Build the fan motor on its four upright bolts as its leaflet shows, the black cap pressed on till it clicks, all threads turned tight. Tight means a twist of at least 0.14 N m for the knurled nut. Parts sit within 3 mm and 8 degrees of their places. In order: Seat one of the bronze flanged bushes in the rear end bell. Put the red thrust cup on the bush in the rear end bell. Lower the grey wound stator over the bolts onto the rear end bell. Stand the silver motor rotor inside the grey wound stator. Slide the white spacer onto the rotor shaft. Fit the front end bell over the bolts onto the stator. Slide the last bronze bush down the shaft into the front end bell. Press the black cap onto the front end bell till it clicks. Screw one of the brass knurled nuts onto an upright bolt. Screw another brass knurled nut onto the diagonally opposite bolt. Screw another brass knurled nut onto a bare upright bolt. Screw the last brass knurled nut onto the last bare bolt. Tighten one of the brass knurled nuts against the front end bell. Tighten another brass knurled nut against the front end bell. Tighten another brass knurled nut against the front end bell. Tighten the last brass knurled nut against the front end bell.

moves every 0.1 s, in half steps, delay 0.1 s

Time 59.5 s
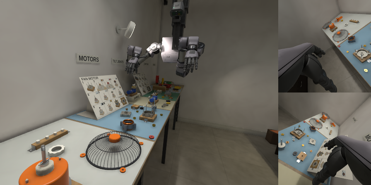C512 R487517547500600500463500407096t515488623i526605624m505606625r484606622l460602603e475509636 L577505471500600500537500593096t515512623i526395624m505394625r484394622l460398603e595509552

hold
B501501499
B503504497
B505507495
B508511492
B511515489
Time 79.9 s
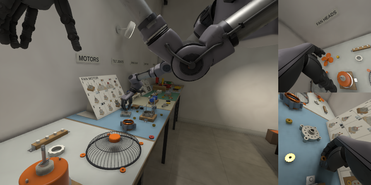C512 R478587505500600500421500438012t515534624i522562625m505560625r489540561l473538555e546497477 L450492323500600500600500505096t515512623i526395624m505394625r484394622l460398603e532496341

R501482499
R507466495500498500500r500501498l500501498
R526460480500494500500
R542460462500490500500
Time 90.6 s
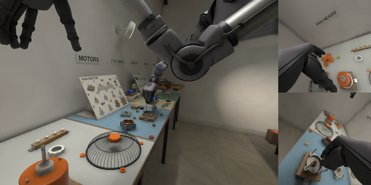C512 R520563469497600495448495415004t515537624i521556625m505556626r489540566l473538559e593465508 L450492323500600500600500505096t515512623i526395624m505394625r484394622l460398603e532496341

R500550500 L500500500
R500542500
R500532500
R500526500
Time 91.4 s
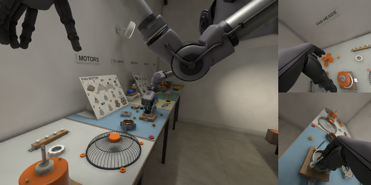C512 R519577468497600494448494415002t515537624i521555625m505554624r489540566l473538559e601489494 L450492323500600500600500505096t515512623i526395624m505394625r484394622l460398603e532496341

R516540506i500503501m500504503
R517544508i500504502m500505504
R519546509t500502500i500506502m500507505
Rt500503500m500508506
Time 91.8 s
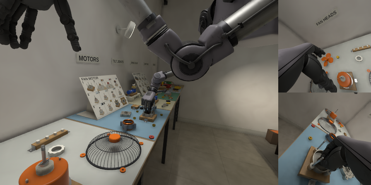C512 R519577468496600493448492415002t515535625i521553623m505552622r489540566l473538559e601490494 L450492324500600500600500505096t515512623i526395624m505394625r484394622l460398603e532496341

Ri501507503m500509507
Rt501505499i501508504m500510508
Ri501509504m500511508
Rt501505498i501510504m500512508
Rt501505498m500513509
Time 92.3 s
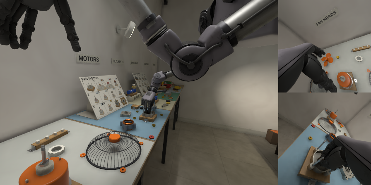C512 R519577468496600493448492415002t515535625i521553624m505552622r489540566l473538559e601490494 L450492324500600500600500505096t515512623i526395624m505394625r484394622l460398603e532496341

Rt500505498i501511504m500514509
R519542509i501511504m500515509
R515530508t500505499i501512505m500516510
R510512506i501512504
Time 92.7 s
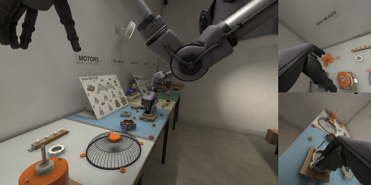C512 R519577468496600494448493415002t515538624i521555625m505554623r489540566l473538559e601490494 L450492324500600500600500505096t515512623i526395624m505394625r484394622l460398603e532496341

R504492504
R501466501t500498501i500502500m500513506
R497438500t500497501i500494498m500505501
R497424503t500497501i499492497m500492495
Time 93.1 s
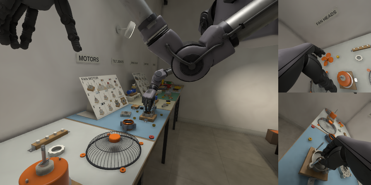C512 R520572469497600495448494415012t515540624i522565628m505568632r489540566l473538559e600484498 L450492323500600500600500505096t515512623i526395624m505394625r484394622l460398603e532496341

R500436500i499493497m500489494
R501456499m500491495
R501478499i500499500
hold
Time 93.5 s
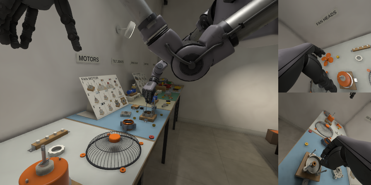C512 R520560469497600496448495415005t515538625i521557625m505558626r489540566l473538559e588457510 L450492323500600500600500505096t515512623i526395624m505394625r484394622l460398603e532496341

R501500499
hold
R500502500
R504516501
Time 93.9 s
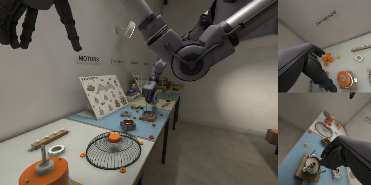C512 R519559469497600495448495415004t515538625i521557626m505557625r489540566l473538559e585454511 L450492323500600500600500505096t515512623i526395624m505394625r484394622l460398603e532496341

R507532501
R506548500
R500556500
R500554497
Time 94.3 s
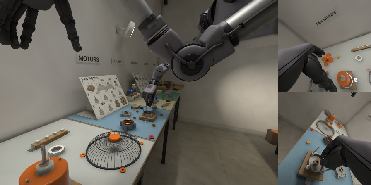C512 R520567470498600495448495415004t515538625i521557626m505557625r489540566l473538559e595469506 L450492323500600500600500505096t515512623i526395624m505394625r484394622l460398603e532496341

R501542499
R500534503
R499528501
R501522499
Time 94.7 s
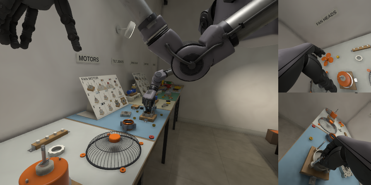C512 R521575469498600495448495415004t515538625i521557626m505557625r489540566l473538559e601486497 L450492323500600500600500505096t515512623i526395624m505394625r484394622l460398603e532496341

R506520500
R510526504
R512530505m500500501
R513536506501500499500i500503501
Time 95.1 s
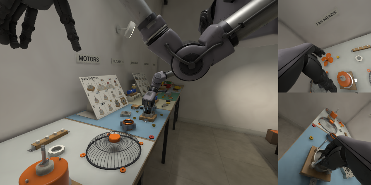C512 R520578469497600494448493415002t515538625i521554624m505555624r489540566l473538559e601489495 L450492323500600500600500505096t515512623i526395624m505394625r484394622l460398603e532496341

R516540506i500505502
R517540508m500504503
R505502497500500500500i501508504m500505504
Rm500506504
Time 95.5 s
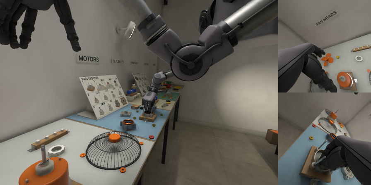C512 R520578468496600493448492415001t515537625i521553623m505553623r489540566l473538559e602490494 L450492324500600500600500505096t515512623i526395624m505394625r484394622l460398603e532496341

Ri500506502m500504503
Ri500499499
Ri500497499m500505503
Ri500497499m500506503
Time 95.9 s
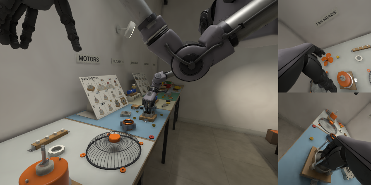C512 R520578468495600493449492415005t515537625i522560627m505554624r489540566l473538559e602489495 L450492323500600500600500505096t515512623i526395624m505394625r484394622l460398603e532496341

R501502501
R503500500m500506503
R501498499m500506503
R500490503501500499500m500506503
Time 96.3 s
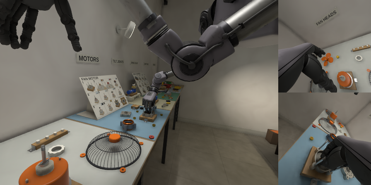C512 R521578468496600493448492415004t515537625i521557626m505556625r489540566l473538559e602489495 L450492323500600500600500505096t515512623i526395624m505394625r484394622l460398603e532496341

R500474508504502496500
R501450511504502496500m500499499
R499426507m500496498
R499426501m500496498
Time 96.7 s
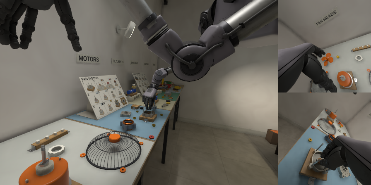C512 R521570469498600495447495415006t515537625i521557626m505560627r489540566l473538559e600481500 L450492323500600500600500505096t515512623i526395624m505394625r484394622l460398603e532496341

R499444499
R500468497m500499499e428402524
hold
R501498499
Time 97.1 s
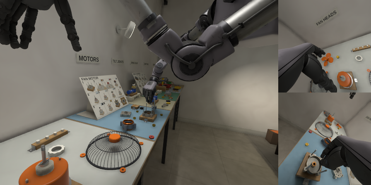C512 R520559470498600496448495415004t515537625i521557626m505557625r489540566l473538559e584452511 L450492323500600500600500505096t515512623i526395624m505394625r484394622l460398603e532496341

hold
hold
hold
Rt500498500i500503500m500499499
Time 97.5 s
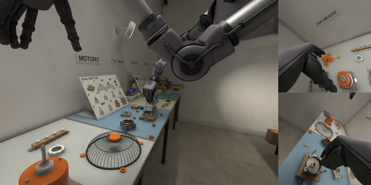C512 R521559469498600495447495415004t515537625i521557626m505557625r489540566l473538559e583452511 L450492323500600500600500505096t515512623i526395624m505394625r484394622l460398603e532496341

Rt499487502i501516503m500492492
Rt499469503i503533503m500484474
Rt500458499i504540499m500487459
Rt501464496i503531496m500495463
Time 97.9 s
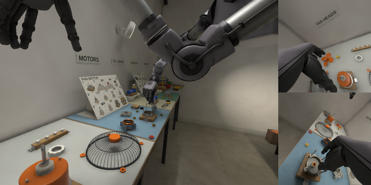C512 R521559469498600495448495415031t514517628i524581629m505543607r489540566l473538559e583452511 L450492323500600500600500505096t515512623i526395624m505394625r484394622l460398603e532496341

Rm500503476
hold
hold
R501500496t500503501i500499500
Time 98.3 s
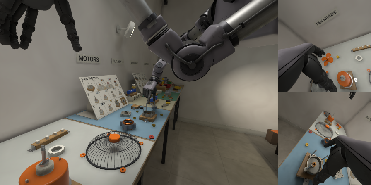C512 R521559469498600495448495415069t515489623i526604625m505543575r489540566l473538559e583452511 L450492323500600500600500505096t515512623i526395624m505394625r484394622l460398603e532496341

R500502479500496500500t500507501i500496501
R498506458500492500500t500510501i499493501
R496510429501488499500t500511500i499491500
R492514410503486500500t500510496i499490500
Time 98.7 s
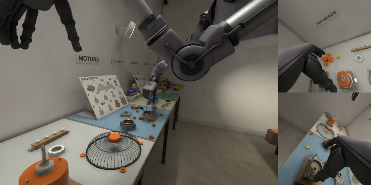C512 R521560465498600495450495413061t515496625i525600626m505544574r489540566l473538559e591461509 L450492324500600500600500505096t515512623i526395624m505394625r484394622l460398603e532496341

R489520399504484501500t500511491i499490495
R490524394503482500500t500511487i499490491
R491532393503482500500t500510487i499490487
R491540399503484500500t500510492i499491488
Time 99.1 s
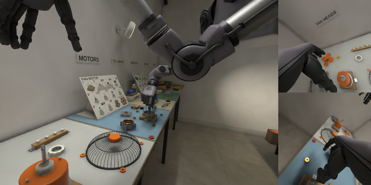C512 R518564441499600497462497407036t515512614i524583619m505544574r489540566l473538559e604500485 L450492323500600500600500505096t515512623i526395624m505394625r484394622l460398603e532496341

R493548403503484500500t500504497i499491493
R495554404503484497500t500503499i500496497
R495554407503486497500t500502500i500497500
R492550415503488500500t500504499i500498499
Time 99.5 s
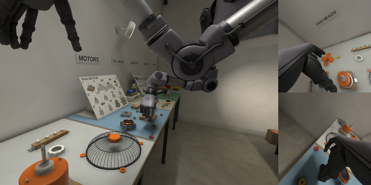C512 R517575420500600499474499404025t516519609i523574610m505544574r489540566l473538559e601521448 L450492323500600500600500505096t515512623i526395624m505394625r484394622l460398603e532496341

R496540435501490501500t500507499i499495499m500500498r500501498l500500499
R498528458500492500500t500500499i500499500m500499500r500500501l500500501
R498514482t500503499i499496499m500500499r500500499l500500499
Rt500497501i500501501m500500501r500500501l500500501
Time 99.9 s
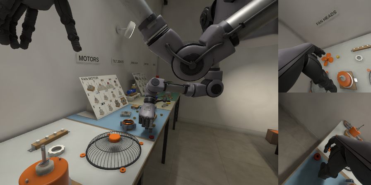C512 R516583408500600500480500402019t516523608i523571609m505543574r489540566l473538559e596525427 L450492323500600500600500505096t515512623i526395624m505394625r484394622l460398603e532496341

hold
Rr500500501
Ri500501500
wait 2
R508510491
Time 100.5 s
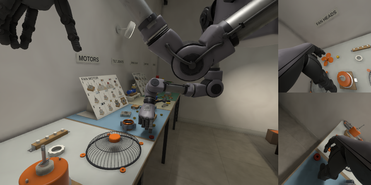C512 R516583408500600500480500402022t515521609i523572610m505543574r489540566l473538560e596525426 L450492323500600500600500505096t515512623i526395624m505394625r484394622l460398603e532496341

R513522482
R513530482
R508528488
R504528496
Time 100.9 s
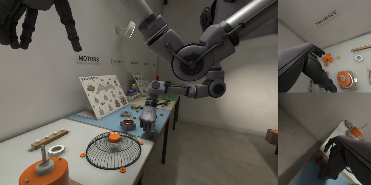C512 R518586406500600500480500402022t516521609i523572610m505543574r489540566l473538560e597525423 L450492323500600500600500505096t515512623i526395624m505394625r484394622l460398603e532496341

R500524500
R499514501
hold
hold
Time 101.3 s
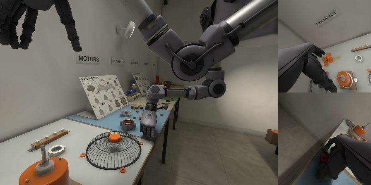C512 R518592405500600500480500402022t516521608i523572610m505543574r489540566l473538560e597525422 L450492323500600500600500505096t515512623i526395624m505394625r484394622l460398603e532496341

Rt500504500i500496500
Rt500505500i500495500
Ri500495500
Ri500500499
hold
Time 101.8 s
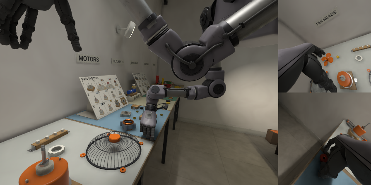C512 R518592405500600500480500402017t516525608i523569610m505543574r489540566l473538560e597525422 L450492323500600500600500505096t515512623i526395624m505394625r484394622l460398603e532496341

Rt499501500
Rt499502500
hold
Rt500503500
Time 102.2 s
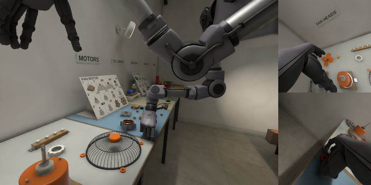C512 R518592405500600500480500402014t515527608i523569609m505543574r489540566l473538560e597525422 L450492323500600500600500505096t515512623i526395624m505394625r484394622l460398603e532496341

Ri500500501
hold
hold
Rt500501500
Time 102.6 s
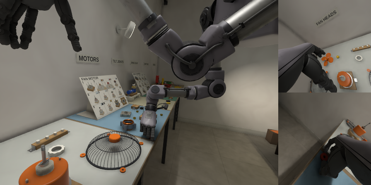C512 R518592405500600500480500402012t515529608i523569609m505543574r489540566l473538560e597525422 L450492323500600500600500505096t515512623i526395624m505394625r484394622l460398603e532496341

Ri500501500
hold
Rt500498500i500498500
Rt501501499i500495499m500500497r500500497l500500498
hold
R501502501503500500500m500500497r500500497l500500497
Ri500496499m500500497r500500497
Rm500500497r500500497l500500498
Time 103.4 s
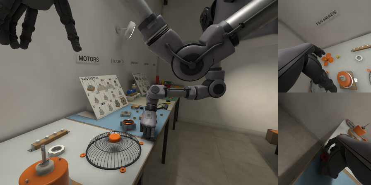C512 R518592404500600500480500402011t516530608i523568609m505544571r489540563l473538558e597525422 L450492323500600500600500505096t515512623i526395624m505394625r484394622l460398603e532496341

Rt500502500m500500497r500500497l500500498
Rm500500497r500500497l500500498
R501496501m500500497r500501498l500500498
R501490501m500500497l500501498
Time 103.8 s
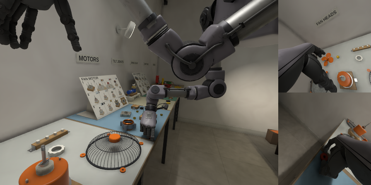C512 R518592405500600501480501402011t516530608i523568610m505544568r489540559l473538555e597525421 L450492323500600500600500505096t515512623i526395624m505394625r484394622l460398603e532496341

R500484503t500502499i500495498m500501498r500501499
R499482501t500503499r500501499l500501499
R496480504i500497499r500501499l500501499
R494480510
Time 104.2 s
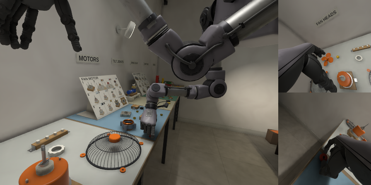C512 R518589405500600501480501402010t516530608i523566609m505544565r488541558l473539553e598525422 L450492323500600500600500505096t515512623i526395624m505394625r484394622l460398603e532496341

R485476526
R473470548
R459466570
R451468585
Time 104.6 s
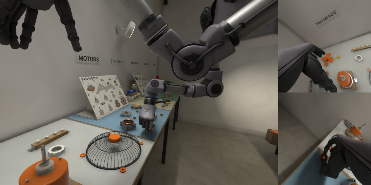C512 R515584411500600501480501402010t515530608i523566609m505545564r488542557l472539552e595525428 L450492323500600500600500505096t515512623i526395624m505394625r484394622l460398603e532496341

R449474591
R447484592
R447494592
R447500595
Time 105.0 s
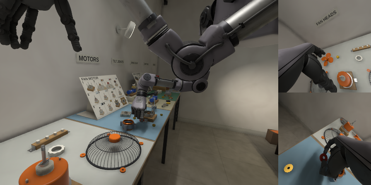C512 R504578430500600501480501402010t515530608i523566609m505545564r488542557l472539552e585522450 L450492323500600500600500505096t515512623i526395624m505394625r484394622l460398603e532496341

R447502595
R447504595
R445506595
R446506594
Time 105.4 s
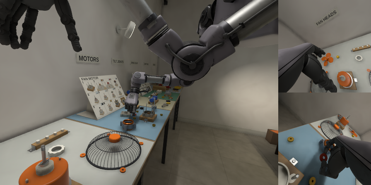C512 R492578451500600500480501402010t515530608i523566609m505545564r488542557l472539552e572516464 L450492323500600500600500505096t515512623i526395624m505394625r484394622l460398603e532496341

R447506592
R451506588
R459504576
R469502556
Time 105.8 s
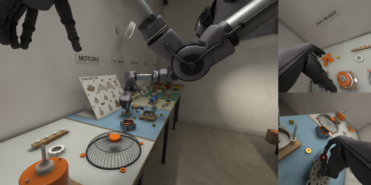C512 R481580471500600500480500402010t515530608i523566609m505545564r488542557l472539552e553507468 L450492323500600500600500505096t515512623i526395624m505394625r484394622l460398603e532496341

R483504531
R494504510500500500500
hold
hold
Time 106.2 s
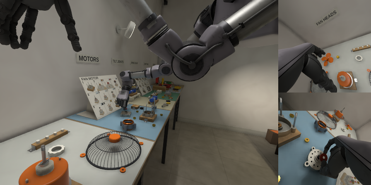C512 R476580479500600500480500402010t515530608i523566609m505545564r488542557l472539552e542501467 L450492323500600500600500505096t515512623i526395624m505394625r484394622l460398603e532496341

R500500500
R504502498
R510510495
R511514494
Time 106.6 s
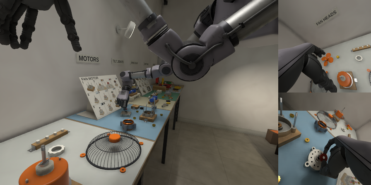C512 R477580479500600500480500402010t515530608i523566609m505545564r488542557l472539552e542501467 L450492323500600500600500505096t515512623i526395624m505394625r484394622l460398603e532496341

R507512495t501504498i500498500
R501510499
R500510500
R499508499
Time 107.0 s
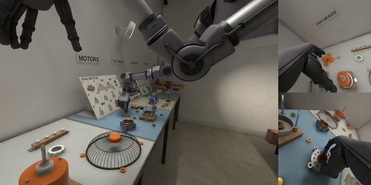C512 R478583478500600500480500402010t516530608i523566610m505545564r488542557l472539552e543502467 L450492323500600500600500505096t515512623i526395624m505394625r484394622l460398603e532496341

R500504500
hold
Rt500503499i500496498
hold
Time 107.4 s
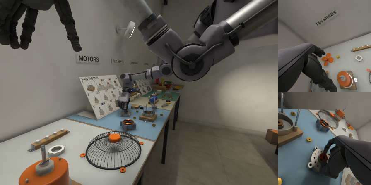C512 R478584478500600500480500402010t516531607i523567610m505545564r488542557l472539552e542502466 L450492323500600500600500505096t515512623i526395624m505394625r484394622l460398603e532496341

Rt500501499i500498499
Rt501500500i500500501
Ri500501500
Rt500499500i500501500
